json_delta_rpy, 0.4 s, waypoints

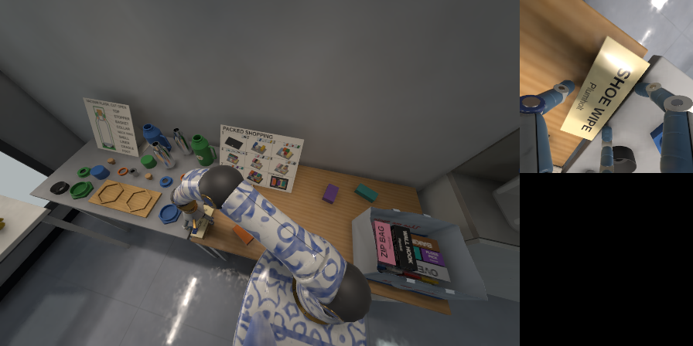R 212 520 34, 0 2 -100, -3 100 2, 95, tips 0 -59 147, 46 27 146, -46 28 146. Base. Camera 9 169 848, 55 15 -82, 26 -97 0

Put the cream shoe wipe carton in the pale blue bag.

{"arm": {"position": {"x": -0.5, "y": -2.1, "z": -5.2}, "rotation": {"roll": -0.5, "pitch": -0.1, "yaw": 0.0}, "grip": 0.62, "thumb": {"thumb_x": 0.0, "thumb_y": 6.5, "thumb_z": 0.0}, "index": {"index_x": -4.5, "index_y": -2.5, "index_z": 0.2}, "middle": {"middle_x": 6.1, "middle_y": -7.7, "middle_z": -0.2}}, "base": {"forward": 0.1, "left": 0.0, "turn_left": 0.0}}
